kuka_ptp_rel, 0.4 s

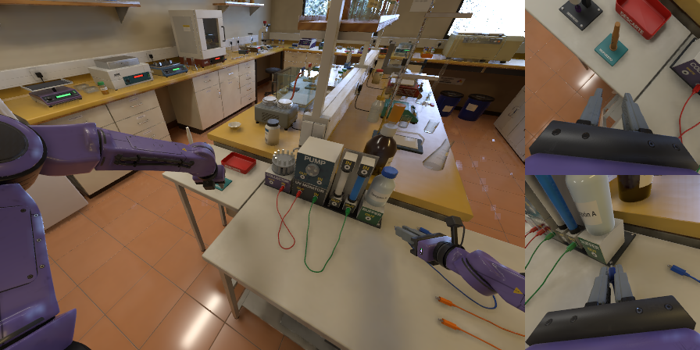R joints 122 74 32 106 29 5 62, 602 -339 875, 79 35 -50, 40 -92 0, 13. L joints 141 34 20 101 -68 -46 -103, 609 314 935, 46 14 -88, 29 -96 0, 36. Torso joints 696. Base. Camera 133 20 1422, 75 18 -64, 24 -97 0

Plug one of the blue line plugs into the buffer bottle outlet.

R: PTP_REL {A1 -14.26, A2 -5.22, A3 15.05, A4 7.94, A5 -22.92, A6 31.09, A7 15.20}
R: GRIP(0.4)
L: PTP_REL {A1 -0.07, A2 0.04, A3 0.00, A4 -0.07, A5 0.00, A6 0.03, A7 -0.08}
